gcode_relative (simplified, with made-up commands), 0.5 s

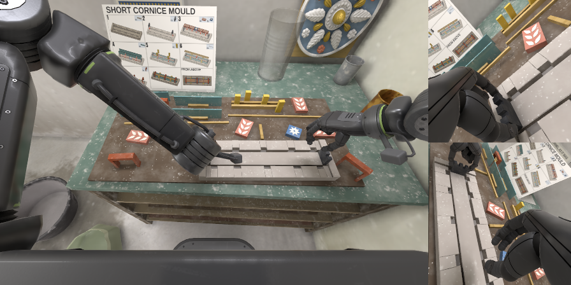R 368 -261 881, 0 0 -100, 71 71 0, 22, tips 13 22 104, 19 56 105, 5 57 105, -9 34 55, -18 33 50. L 388 16 800, -1 -2 -100, -100 -1 1, 25, tips 13 -14 104, 13 -65 105, 5 -38 52, -8 -35 47, -18 -35 43. Base. Head 0 56. Camera 123 -2 1252, 56 0 -83, 0 -100 0

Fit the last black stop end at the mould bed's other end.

T1 G91 G1 X0.0 Y0.0 Z0.0 A0.0 B0.0 C0.0 S22.4
T2 G91 G1 X0.3 Y0.4 Z-0.3 A0.0 B0.0 C0.0 S30.6
T2 M100 (thumb) -1.3 18.6 2.3
T2 M100 (index) -1.6 -18.4 3.2
T2 M100 (ring) 0.1 0.9 0.3
